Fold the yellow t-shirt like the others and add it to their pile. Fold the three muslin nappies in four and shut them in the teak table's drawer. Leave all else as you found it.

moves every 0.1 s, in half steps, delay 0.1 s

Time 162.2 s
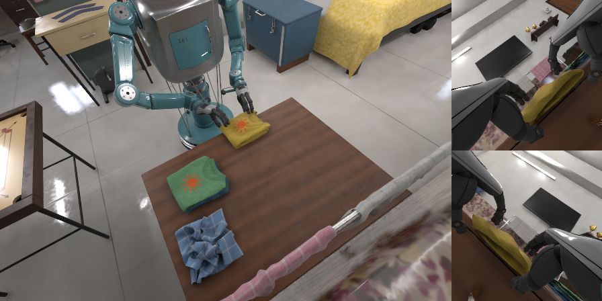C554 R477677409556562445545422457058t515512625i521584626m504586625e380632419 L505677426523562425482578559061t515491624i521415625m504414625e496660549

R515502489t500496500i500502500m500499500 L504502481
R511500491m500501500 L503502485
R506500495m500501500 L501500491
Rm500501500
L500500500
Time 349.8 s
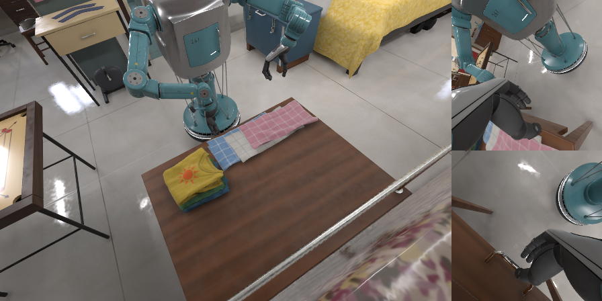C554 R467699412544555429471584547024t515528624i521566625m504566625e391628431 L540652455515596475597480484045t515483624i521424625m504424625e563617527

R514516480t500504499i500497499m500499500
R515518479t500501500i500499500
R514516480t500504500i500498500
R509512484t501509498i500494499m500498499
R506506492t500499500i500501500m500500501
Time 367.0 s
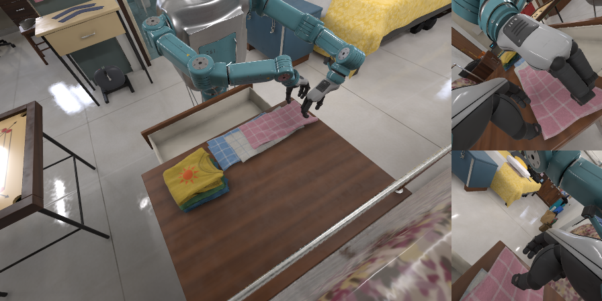C554 R557663426500600500585500552047t515516625i521578625m504578626e466611413 L569663405500600500586500552045t515484624i521423625m505423625e575618483

R509540501t500501500m500499500 L501538506t500495500i500503500
R509538501 L501538506t500501500i499500500
R504534501 L501534503499500502500i500499500
R502528501 L500530500i500499500
R501522498 L500522500
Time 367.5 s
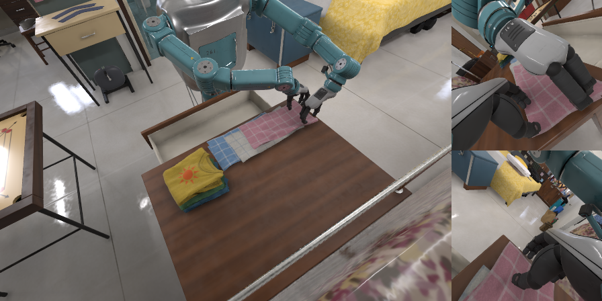C554 R558673427501600501585499552045t515517625i521577625m504577626e468617417 L569673406499600499585502552042t515482624i521425625m505425625e574623484

R501518498 L500516500
R500512500 L502512501
R500506500 L500508500
R500504500
R500504500501500498500
Lm499499500
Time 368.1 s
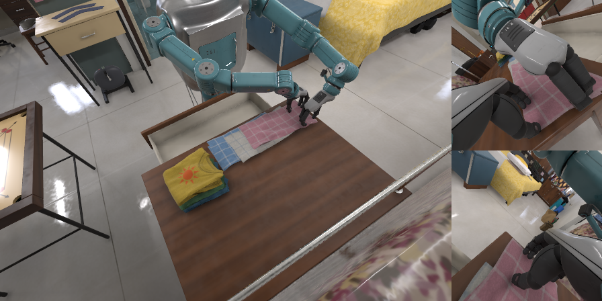C554 R558676426501600500585499552045t515517625i521577625m504577626e469619418 L569676406499600499585502552042t515482624i521425625m505425625e572624484

Rt500501500
Lm499499501
R500504500
Lm500500501
Rt500502500
Rt500504500i500498500m500498500 Lt501497500i500502500m500501500
Rt501511498i500493499m500496499 Lt501490499i500507499m500504499
R498504499t501518497i500489498m500494498 Lt501483497i500511498m501506498
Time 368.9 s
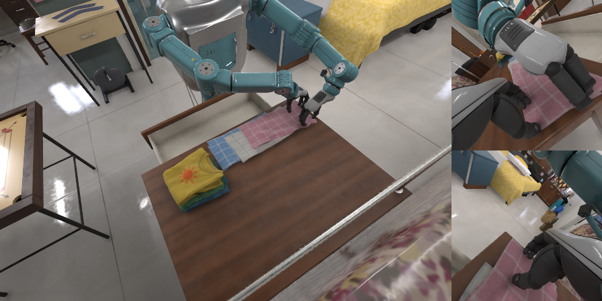C554 R558676426501600501585499552045t515517625i521576625m504576626e469619418 L569676406499600499585502552042t515482624i521425625m504425626e572624484

Rt501517496i500490498m500493498 Lt501485497i500510498m501506499
Rt500507499i500495500m500495500 L498500499t500493499i500504500
Rt500499501i500499501 L498500499t500501501
Rt500496502i500501501 Li500499500
Rt500493502i500504501m500502501 Lt500506502i500496501m500499501
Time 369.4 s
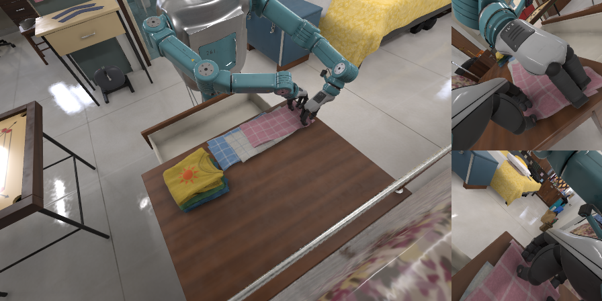C554 R558676426502600501585498552020t516532622i521565624m504568624e468619418 L569676406499600499585502552019t516467622i521436624m505432624e572624484

Rt499490502i500506501m500504501 Lt499509501i500493501m499496501
Rt499490501i500507500m500505500 Lt499510501i500493501
Rt499491501i500505500m500504500 Lt499508501
Rt500493500i500502500m500502500 Lt500506500m500498500
Rt500494500 Lt500504500
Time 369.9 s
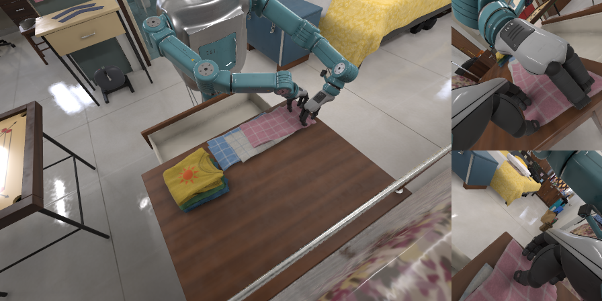C554 R558676426502600501585498552036t515522624i521573625m504573625e468619418 L569676406499600499585502552035t515478624i521428625m504428625e572624484

hold
R498502499t500502500i500499500 L498502499t501497500i500501500m500501500
Rt501511499i500495499m500497499 Lt501489498i500505499m500503499
Rt502517497i500491498m500495499 Lt502482497i500510498m500505499
Rt502518496i500490498m500494499 Lt501483496i500510498m500505499
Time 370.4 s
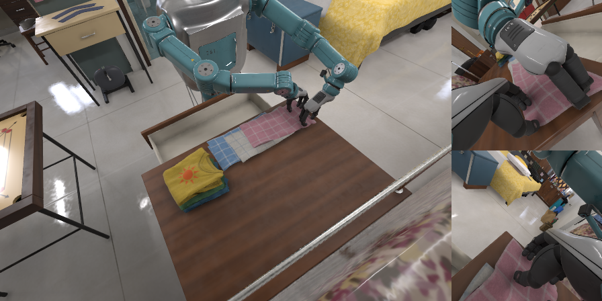C554 R558676426501600501585498552031t515525624i521570625m504572625e468619417 L569676406499600499585501552028t515474623i521431625m504430624e572624483

Rt501513497i500492499m500495499 Lt501488497i500508498m500505499
R498500499t500506499m500496500 L498500499t500494499i500504499m500504499
Ri500497500m500497500 Lt500498500i500502500
R498500499t499498501i500500501 L498500499t499502501i500500501m500502500
Rt499496502i500501501 L498500499t499505502i500498501m500501501
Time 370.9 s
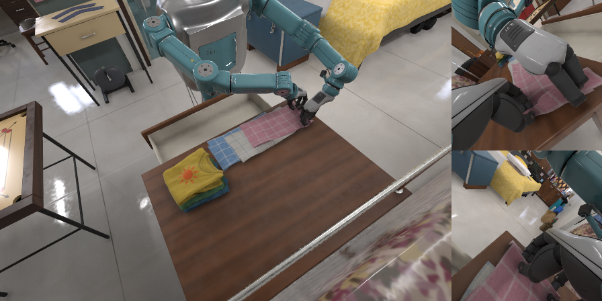C554 R558676426502600501585498552007t517540621i521560623m504565624e468619417 L569676406499600499585502552007t516460620i521440623m504436623e572625483

R498500499t499495502i500502501m500499501 Li500498501
Rt499493502i500503501m500501501 L498500499t499506502i500496501m500499501
Rt499493502i500504501 L498500499t499508503i500496502m500499501
R498500499t500493502
Rt500497501i500501501m500499501 Lt500502501i500500501m500501501
